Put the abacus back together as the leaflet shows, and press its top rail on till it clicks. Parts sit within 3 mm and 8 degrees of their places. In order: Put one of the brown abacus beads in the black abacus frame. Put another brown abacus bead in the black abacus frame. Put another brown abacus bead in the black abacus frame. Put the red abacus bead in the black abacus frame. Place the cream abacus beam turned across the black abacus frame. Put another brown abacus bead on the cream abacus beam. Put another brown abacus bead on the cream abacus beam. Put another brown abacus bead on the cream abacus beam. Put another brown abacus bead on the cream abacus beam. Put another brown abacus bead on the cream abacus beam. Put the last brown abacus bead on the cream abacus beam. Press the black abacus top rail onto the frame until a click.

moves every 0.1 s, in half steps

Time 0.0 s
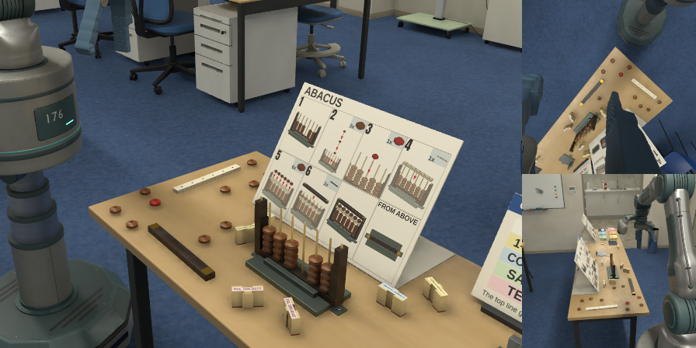C527 R434583546500600500546500589090e374491614

R499498503
B500498501
B501494505
B501487510
B502480516
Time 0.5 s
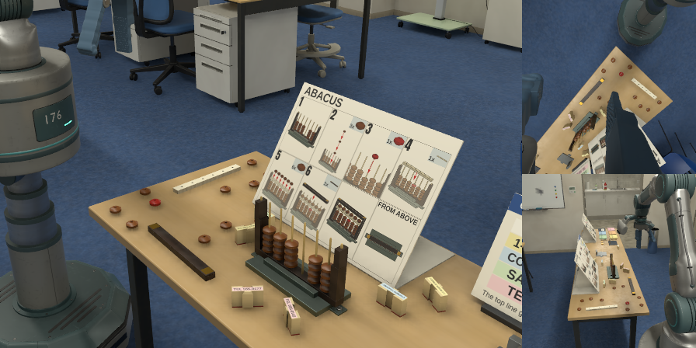C527 R435583545500600500544500590090e373491612

B503474521
B504469526
B505463530
B506457535
B506451539
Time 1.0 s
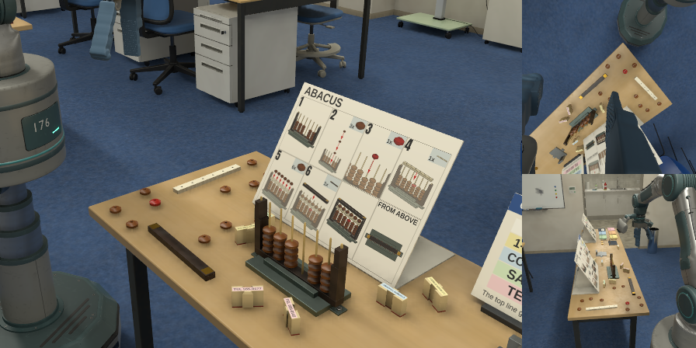C527 R441583538500600500534500594090e372491599

B507447543
B508443546
B509439549
B510435552
B510432554
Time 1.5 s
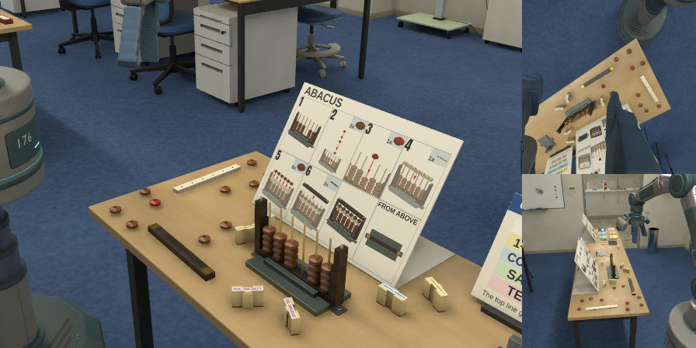C527 R452583528500600500516500599090e373492577

B510430556
B511429557
B511428558
B511427559
B511427559
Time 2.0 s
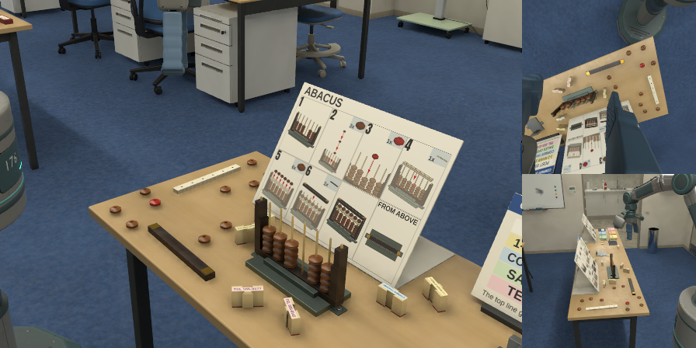C527 R467583519500600500494500600090e379492550

B511428558
B511430557
B511431556
B510433554
B509436551
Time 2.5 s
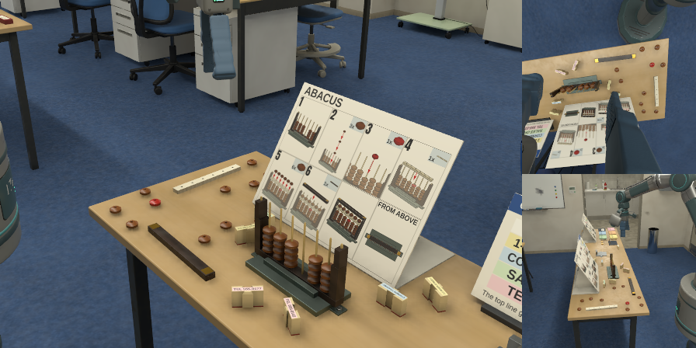C527 R483583514500600500473500596090e391492526

B508440548
B508444545
B507449542
B507453538
B506458534
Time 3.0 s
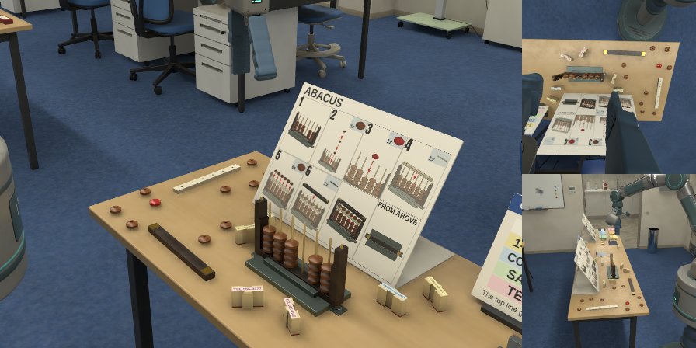C527 R495583513500600500459500591090e403491509

B505464529
B503470524
R495496502 B502476519
B502482514
B502489509
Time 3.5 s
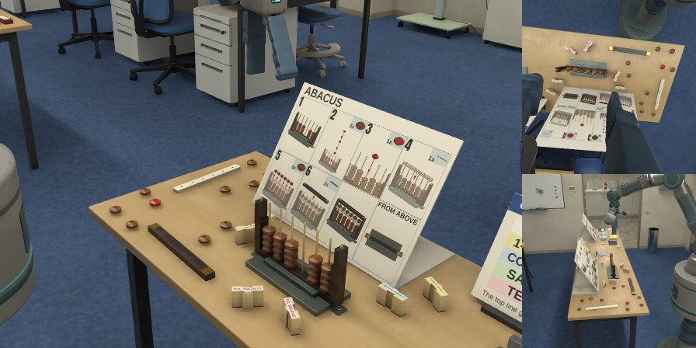C527 R501583513500600500452500588090e410491501

B501495504
hold
hold
hold
hold
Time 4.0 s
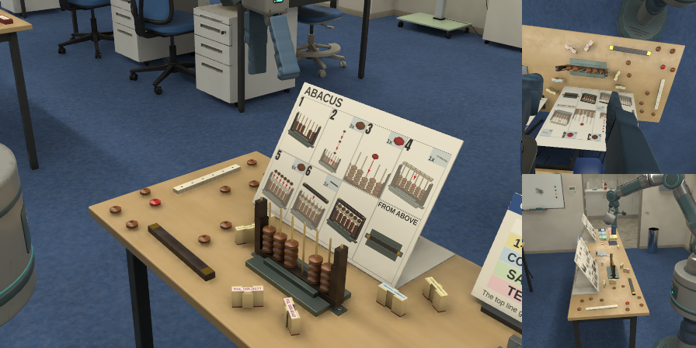C527 R502583513500600500451500587090e411491500

hold
hold
R486504513500508500460
R471512527502516501460
R456522545502524501460
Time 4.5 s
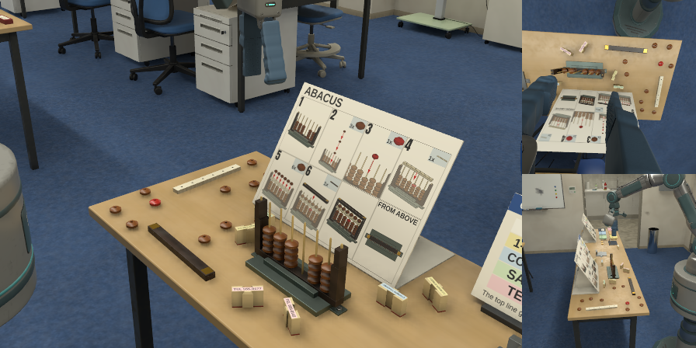C527 R498585517499600501459499591063e410491501

R444528555504532502460
R439532561504536500483
R438532563504538499500
R438532562504538501500
R440534562506536501500
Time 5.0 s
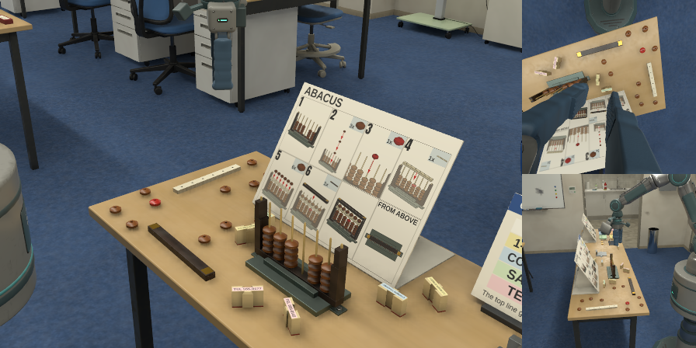C527 R483595533500600504492496600034e402487506

R441534560506536501500
R438532560506536500500
R438532560506536500500
R438532559504536500500
R440534558504538499500
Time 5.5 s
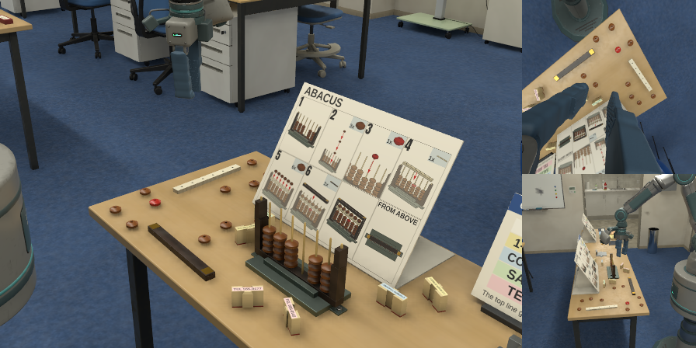C527 R467605550502600508526492596034e396485511

R441534559506538498500
R440532559506536498500
R440532557506536498500
R439532556505536497500
R440532556503536498500
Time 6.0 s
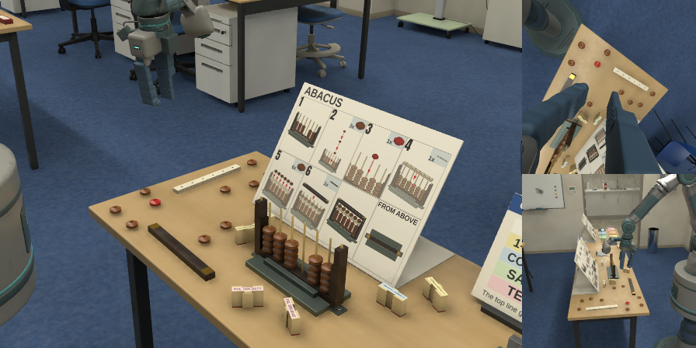C527 R451614566508599510557487581034e391485517

R441534558503536498500
R442532556504536499500
R453526543504528499500
R467516527504520498500
R483506512
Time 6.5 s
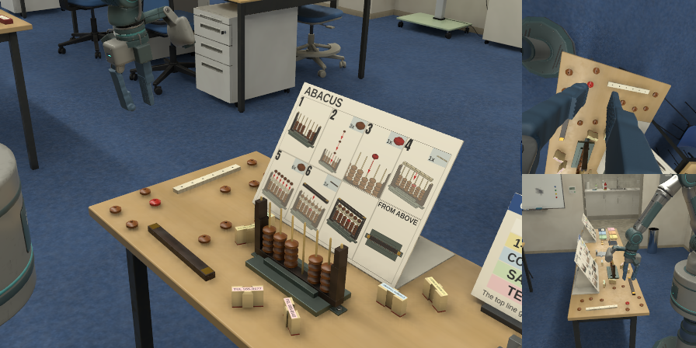C527 R439622578512599510576484563034e388486525

hold
R500498497500500500500
hold
hold
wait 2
R498496496
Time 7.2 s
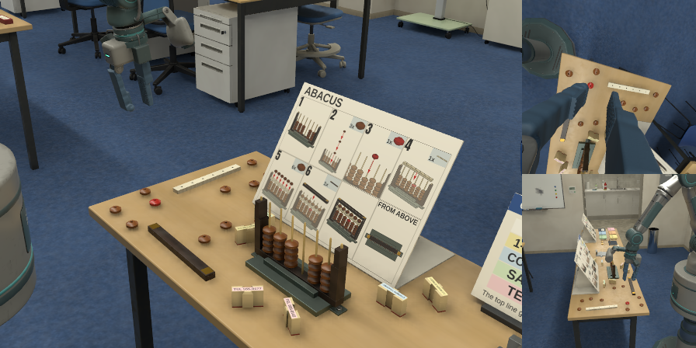C527 R439622578512599510576484563034e388486526

R498494496
hold
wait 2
R500500497
R500508497e503512502
R500520497e502524501
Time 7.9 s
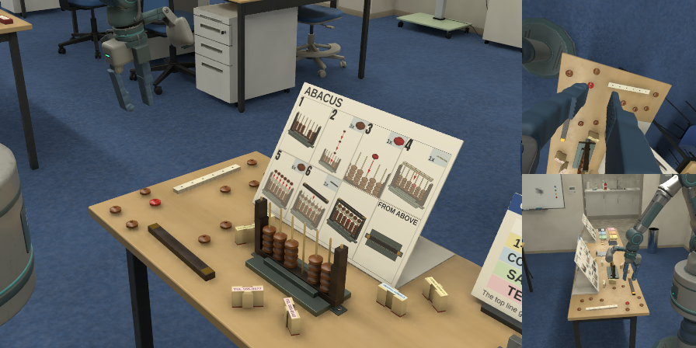C527 R439622578512599510576484563034e388487526

R498532499e502536501
R498540499e503542502
R498550499e507546508
R500548497e508546506
R500542497e503544502
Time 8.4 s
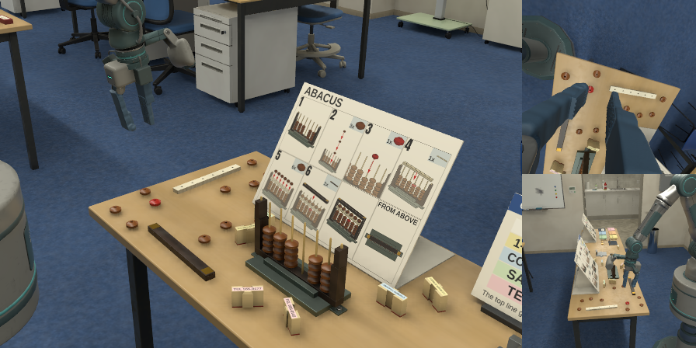C527 R439635578512599510576484563034e389498526

R497538498e500542500
R497538498e502542501
R498536499e502542501
R500538497e502542501
R500540497e503544502
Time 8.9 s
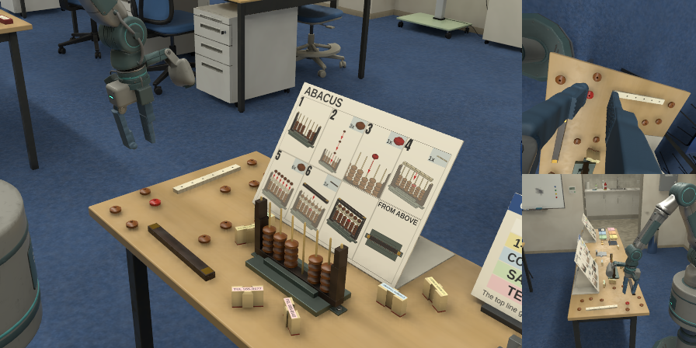C527 R439646578512599510576484563034e389509526

R500540497e503544502
R498538499e502544501
R498538499e502542501
R498536499e502542501
R500536497e502542501
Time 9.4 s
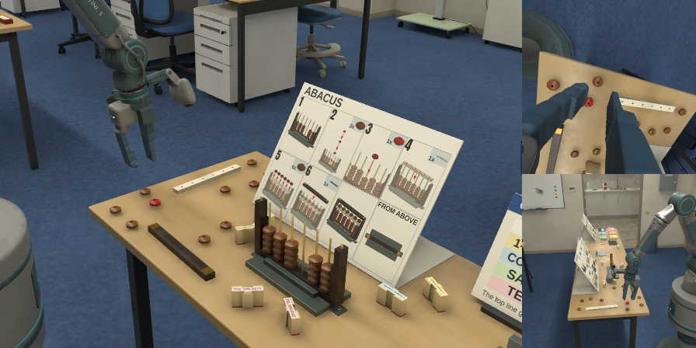C527 R439657578512599510576484563034e389520526

R500538497e502542501
R498538499e502542501
R498536499e500542500
R498526499e496540495
R500516497e498526496
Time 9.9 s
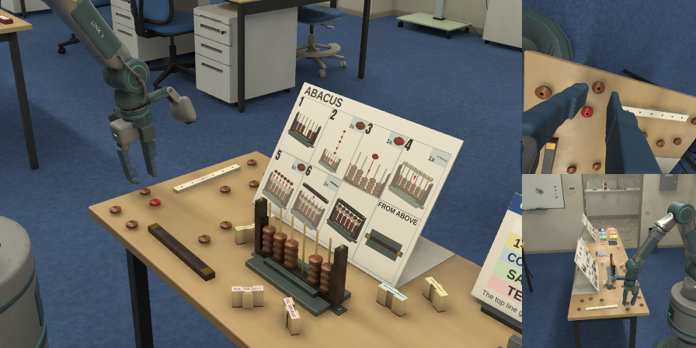C527 R439667577512599510576484563034e388531526

Re500512500
hold
hold
R498512499500500500496
R497528500
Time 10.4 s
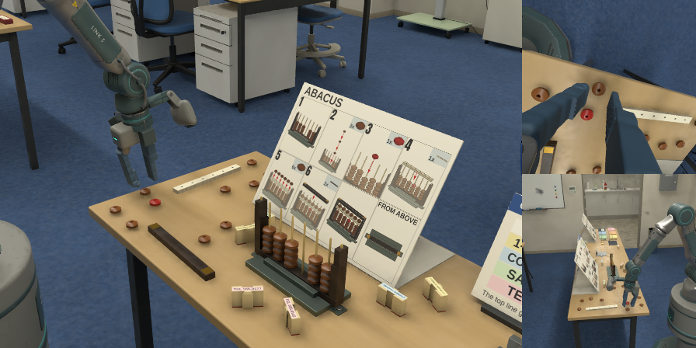C527 R439669577512599510576484563030e388533526

R496540499
R497542498
R497532498
R497520498
hold
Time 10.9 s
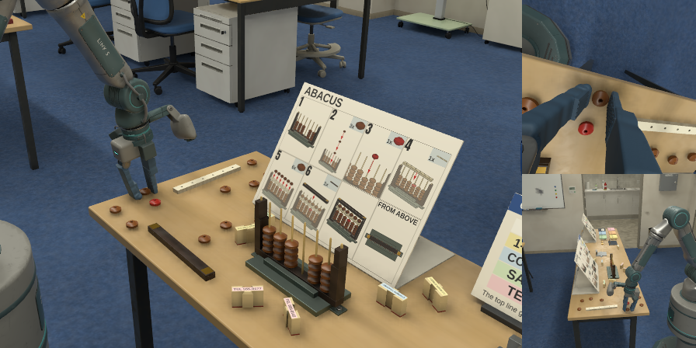C527 R438677577512599510576485563029e393536531

R498508499502500501483
hold
hold
R500506500
R500506500501500498500
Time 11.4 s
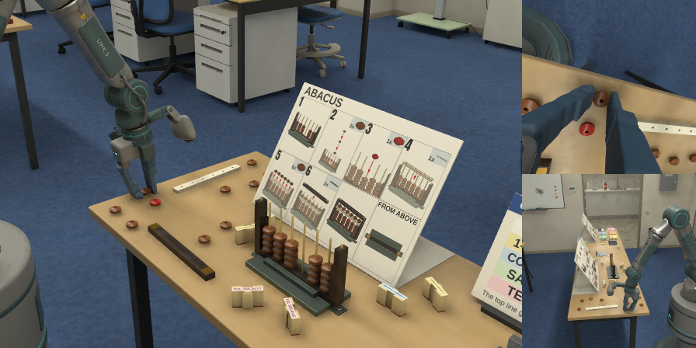C527 R438677577512599510576485563024e393536531

hold
R501498498
R504482498
R516462482
R536448457
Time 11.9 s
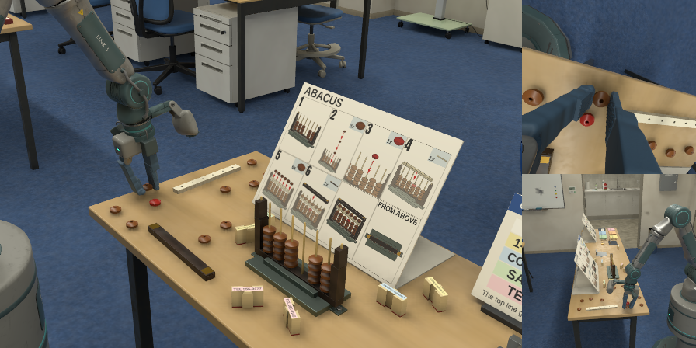C527 R441673575512599510576484563024e392535528

R558450438
R568456431
R570460430
R569460427
R569460427
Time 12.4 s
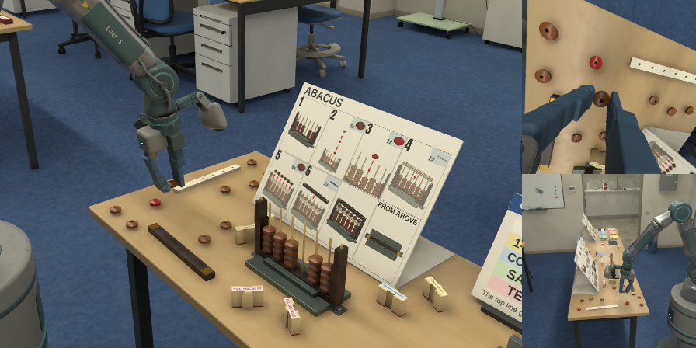C527 R459661556511599511576484563024e393531515

R571460428
R570460430
R570460430
R570460430
R570460430
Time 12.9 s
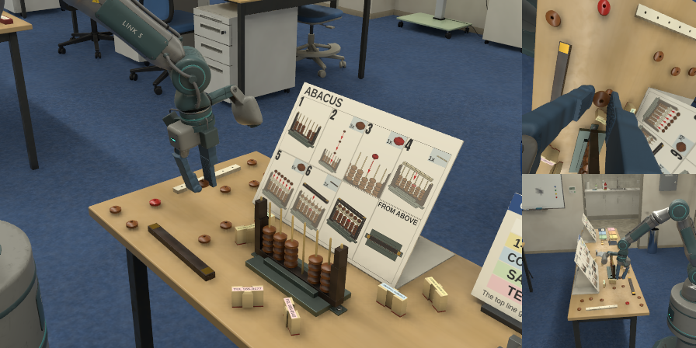C527 R478651537511599511576485563024e397531507

R570460430
R570462430
R568466428
R569468427
R572474426
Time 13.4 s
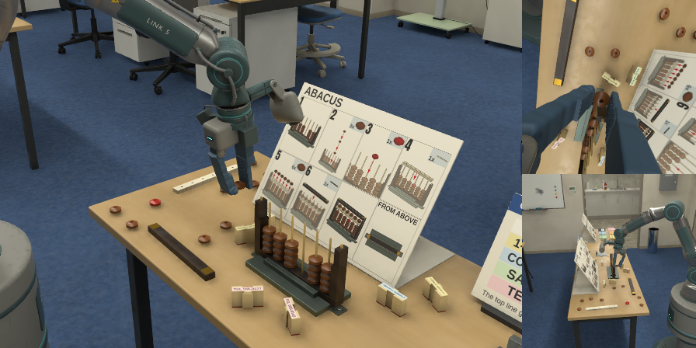C527 R495643520511599510576485563024e405534500

R572482426
R572488426
R572492426
R572494426
R571494428
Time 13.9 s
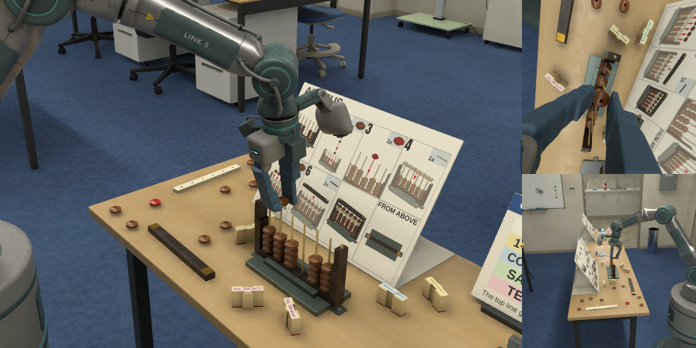C527 R517640497511599510576485563024e419543493

R560494440
R542496457
R522496477
R506496492
hold
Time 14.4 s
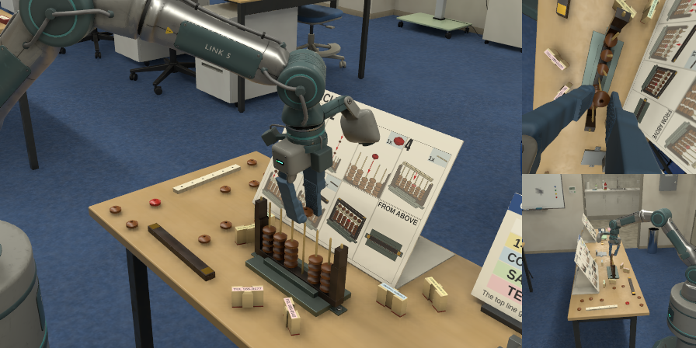C527 R526639489512599510576485563024e427549489

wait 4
R498496503
hold
hold
hold
R496510502498500503500
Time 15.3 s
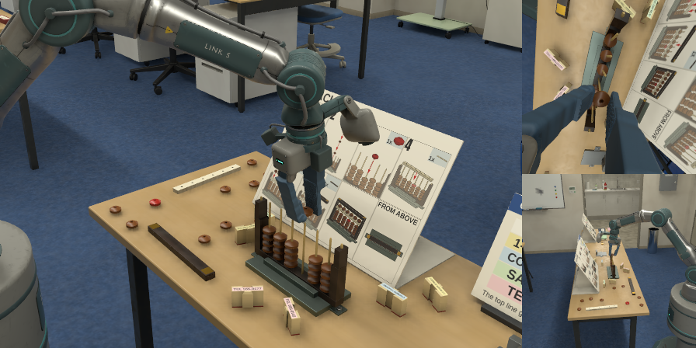C527 R526639489512599510576485563024e427549489

R496522502495500506500
R499532502
R497536500498500503500
R494554501
R497574500497500500500
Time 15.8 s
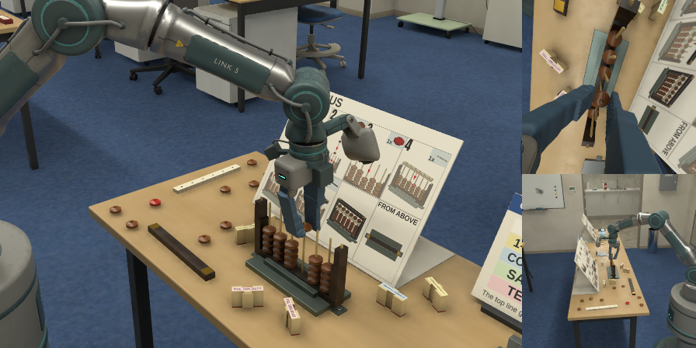C527 R525650489508599507577490563024e431553489

R497582500497500500500
R497578500
R497562500500500500500
R497546500
R497524500
